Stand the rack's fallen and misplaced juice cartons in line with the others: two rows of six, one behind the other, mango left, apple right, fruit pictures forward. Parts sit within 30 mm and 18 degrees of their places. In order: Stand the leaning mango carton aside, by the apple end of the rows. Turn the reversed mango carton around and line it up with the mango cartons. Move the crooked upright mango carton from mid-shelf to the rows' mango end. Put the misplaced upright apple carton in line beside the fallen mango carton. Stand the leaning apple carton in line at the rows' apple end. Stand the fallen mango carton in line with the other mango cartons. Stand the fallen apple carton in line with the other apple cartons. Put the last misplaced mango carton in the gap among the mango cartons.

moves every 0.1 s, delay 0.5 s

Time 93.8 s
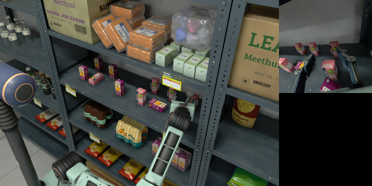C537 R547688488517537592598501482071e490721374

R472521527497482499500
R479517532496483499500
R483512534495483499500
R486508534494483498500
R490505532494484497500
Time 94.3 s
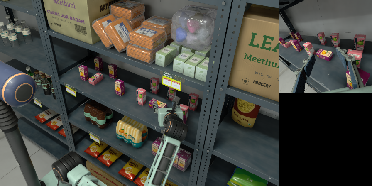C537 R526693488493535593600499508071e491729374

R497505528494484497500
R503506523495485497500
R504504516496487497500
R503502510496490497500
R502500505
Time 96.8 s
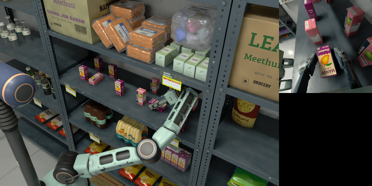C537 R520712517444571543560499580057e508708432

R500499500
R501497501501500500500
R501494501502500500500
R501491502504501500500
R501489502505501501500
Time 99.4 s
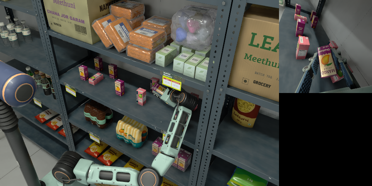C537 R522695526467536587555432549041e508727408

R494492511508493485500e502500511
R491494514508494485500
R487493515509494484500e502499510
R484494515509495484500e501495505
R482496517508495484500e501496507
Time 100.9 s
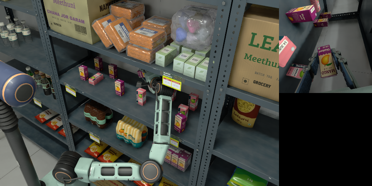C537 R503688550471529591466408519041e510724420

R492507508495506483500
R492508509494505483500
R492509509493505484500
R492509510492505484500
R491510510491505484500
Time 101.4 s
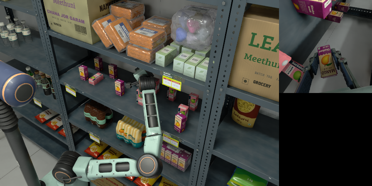C537 R499692556492539592440425527041e508712417

R490511510490505485500
R490512510489505486500
R490512510488504486500
R491514510487503488500
R492515509486503490500e482480533
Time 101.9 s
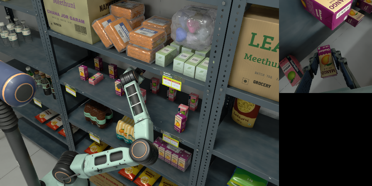C537 R495697561516549586423451541041e501693420

R493514507488503493500
R494513506490502495500
R496510504493501497500
R497507502495500499500
R498503500
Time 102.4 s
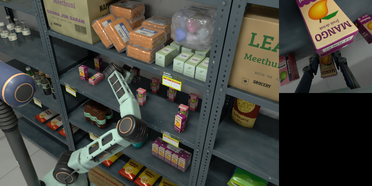C537 R490704567537559572418483555041e491675433

hold
hold
hold
R500500500500500499524
hold
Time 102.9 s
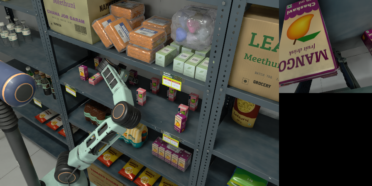C537 R487711570544567560419500559041e485670445

hold
hold
hold
hold
R497496496
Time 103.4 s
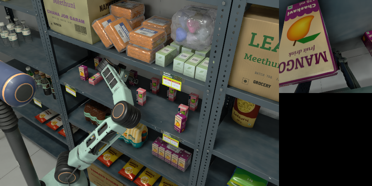C537 R487711570545567560419501559047e485670445

R491488488501500499500
R486480481503499498500
R484474479504498497500
R481474486503498497497
R477477498502498497500
R470482509501498498500e488491513
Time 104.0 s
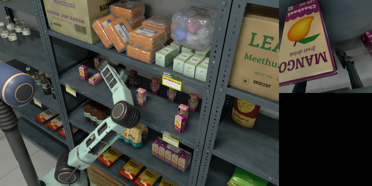C537 R486710569545567560419501559065e484669443

R463488516
R458494521500499500500
R455500521500499501500
R455504519500499501497
R455506518500499501500
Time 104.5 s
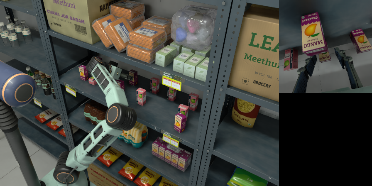C537 R475697562546561565417502556062e479664439

R460508516500499501500
R467510513
R478508509500499501500e492502517
R490503504
R500501500500500501500
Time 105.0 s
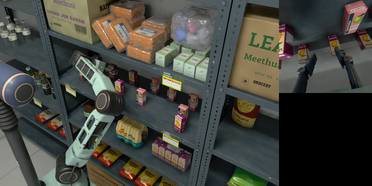C537 R454695572545561565417502555062e468658451

R501500499
hold
hold
hold
R490508504
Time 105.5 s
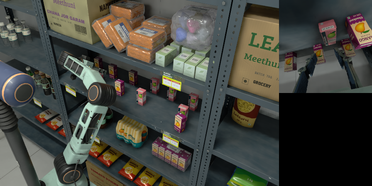C537 R439699578543562566416501555059e461657461

R481517507499500501500
R482524506
R490525503499500500500
R496520501499500500500
R497515500499500501500
R500508499
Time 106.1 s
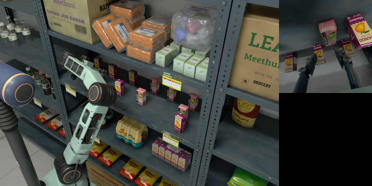C537 R438700578543562566416500555059e460657462

hold
hold
R500500500500500500480
hold
hold
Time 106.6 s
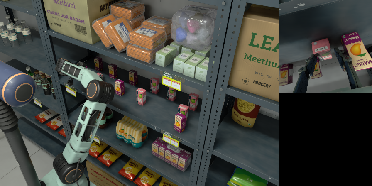C537 R432711580543563564417500555059e458659468

hold
hold
hold
hold
R500497499
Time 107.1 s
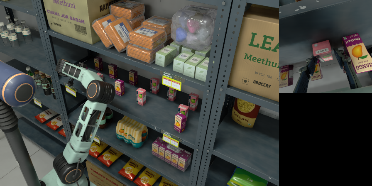C537 R432712580543564564416500555052e458659468

R501494498500501500500
R502490496501501501500
R502489495502501501500
R502492496
hold
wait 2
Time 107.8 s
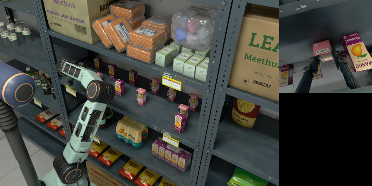C537 R432711580543564564417500555041e458658467

R503490493502501501500e504498492
R508481485504503502500
R514476475506505504500
R516477469507505505500
R519477465508506506500e521502462
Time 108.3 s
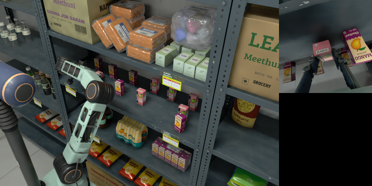C537 R433708578543563565417499556041e458657465

R520478463508507506500
R521480463507506507500
R520481463507506507500
R518483467507506506500
R514486474507507506500
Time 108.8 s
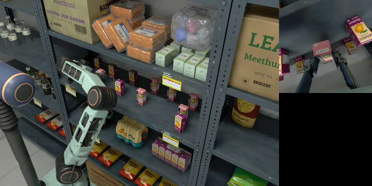C537 R439698566543559568422488561041e462655452

R508493485511514516500
R503498495516521527500
R500500500519524532500
R500500500520525533500
R500500500519525532500
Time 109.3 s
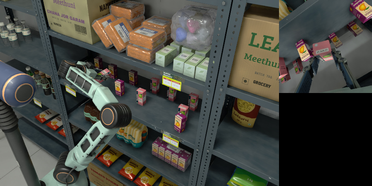C537 R449688547544554572431469566041e476661433

R500500500520525532500
R500499500520525533500
R500499500520525533500
R500499500520524532500
R500500500520524532500
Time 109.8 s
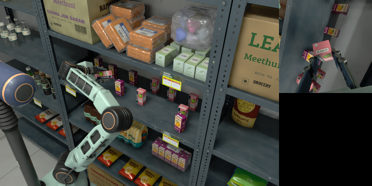C537 R450687545544554571487425565041e478662429

R500500499520525532500
R501499498519523531500
R507496487512516522500
R518495475504509512500
R527497468502507508500
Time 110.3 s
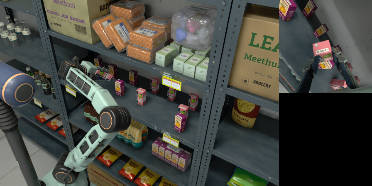C537 R450686545544554571559423522041e476661428

R532502466501507509500
R536506467501508509500
R538510468501508509500
R539512469501508509500
R539513470500508509500
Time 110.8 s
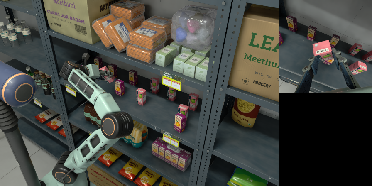C537 R455685538544556570587453483041e478663423

R539513471500509509500
R540514473501509509500
R542514476501509509500
R543513480500509509500
R545511487500510510500
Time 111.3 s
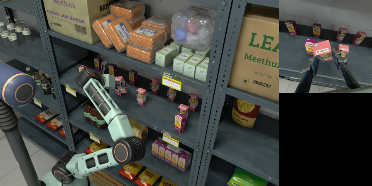C537 R476690520543562565590469470041e489678407

R546509494500510510500
R543510500500509508500
R537512503499508507500
R527515504499505505500
R517517504499503503500
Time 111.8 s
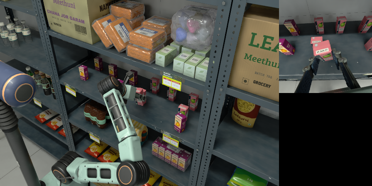C537 R499697507542569559588486454041e493692393

R510516502500502501500
R505512501500502500500
R502506500
hold
hold
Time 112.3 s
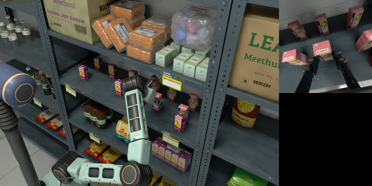C537 R519704507539576553582498443041e495696394

R500500500500500500524
hold
hold
hold
hold
hold
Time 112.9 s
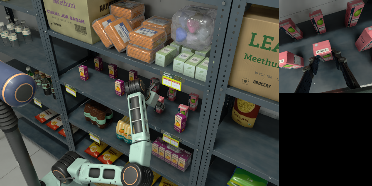C537 R521709508539576552581498441041e496698394

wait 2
Re507509506
Re515521514
Re518527520
Re518529523
Re516527525
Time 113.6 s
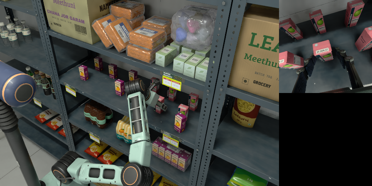C537 R521709508539576552581498441065e496698394

Re512521521
hold
hold
hold
R494500491500501500503e495494488
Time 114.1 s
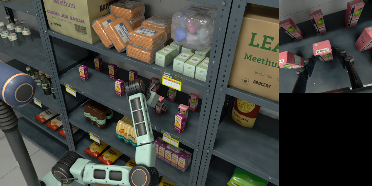C537 R521708508539576552581499441065e503709401

R489500482500503500504e489489473
R488499472501504500500e482485462
R492499468501504500500e476485455
R499499464501504500500e471486452
R505499464501505500500e469489454
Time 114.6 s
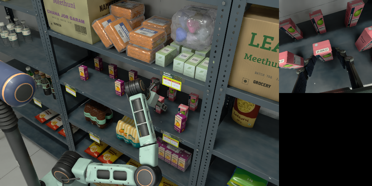C537 R521708508539576552581498441065e506715407

R508500469501505500500e471491463
R508500475501504500503e475493472
R504500486e486496485
Re496498496
hold
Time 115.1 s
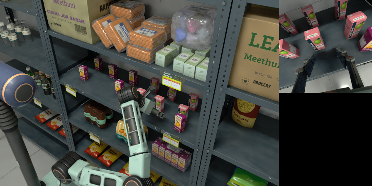C537 R517708493543575550576499436069e495707386

hold
hold
hold
R505500489500502500500
R511500477501504500500
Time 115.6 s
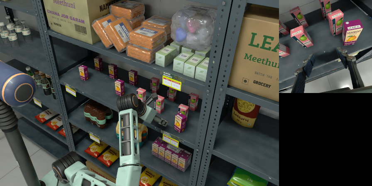C537 R519709482546574549573500431072e485705373

R518500469501505499500
R522500470501505499500
R524500479501505499500e495510492
R526500488501504499500e501507499
R526500502501503499500e507502506
R526500511500503498500
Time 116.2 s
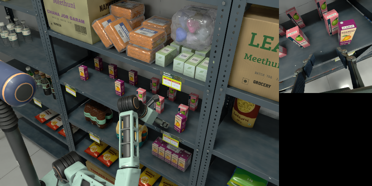C537 R522708477548574548571500429072e483706370

R522501515500502498500
R518500515500501499485
R513499511500501499500
R509500509
R505500504501500499500
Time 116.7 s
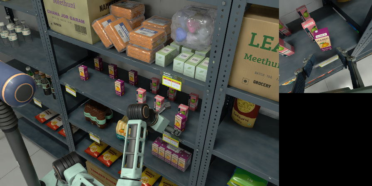C537 R535708468552572546565501424072e481711367

hold
hold
R499500500500500500482
hold
R500500500
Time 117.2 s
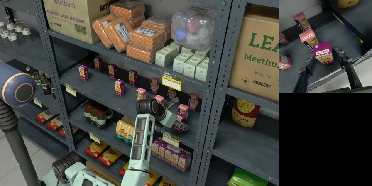C537 R544708475555571544563499423057e486708373

hold
R500499500
R498497500
R495495501
R492492502501500499500
